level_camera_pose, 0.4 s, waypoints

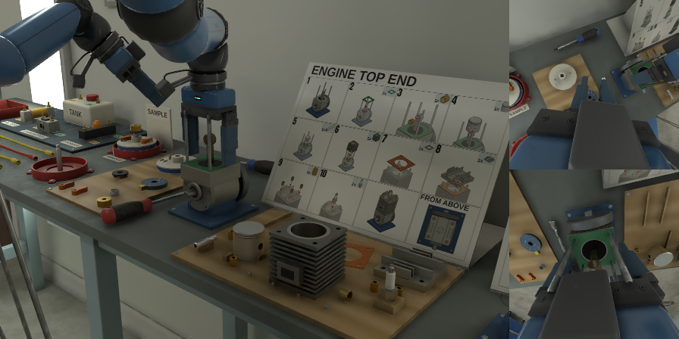R -84 303 1012, 0 100 1, 75 0 -66, 87. L -199 226 1155, 65 74 15, 23 0 -97, 24. Base. Camera 415, 0 31 95, 100 0 0
R479576503500600501575500434087 L450556539565574515523500403024 B500500500

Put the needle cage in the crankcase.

R479555503500600502575501434087
